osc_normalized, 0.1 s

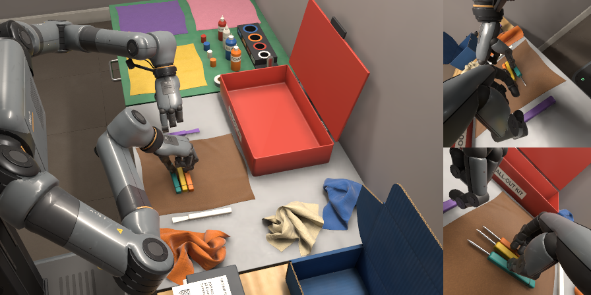R 431 -11 32, 4 -2 -100, 100 4 4, 15, tips 16 30 123, 25 62 125, 6 61 125, -14 43 57. L 432 135 55, 2 -1 -100, 2 100 -1, 13, tips 17 -26 107, 26 -67 109, 6 -44 75, -13 -40 67. Base. Camera 300 -844 971, 20 67 -72, 96 -28 1

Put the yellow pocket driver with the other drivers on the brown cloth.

[0.001, 0.002, 0.010, 0.000, 0.000, 0.000, 0.53, 0.000, 0.007, 0.000, 0.000, 0.000, 0.000, 0.000, 0.000, 0.000, 0.000, -0.003, 0.013, 0.000, 0.000, 0.000, 0.000, 0.000, 0.000, 0.72, 0.000, 0.000, 0.000, 0.000, 0.000, 0.000, 0.000, 0.000, 0.000, 0.000, 0.000, 0.000, 0.000, 0.000, 0.000]
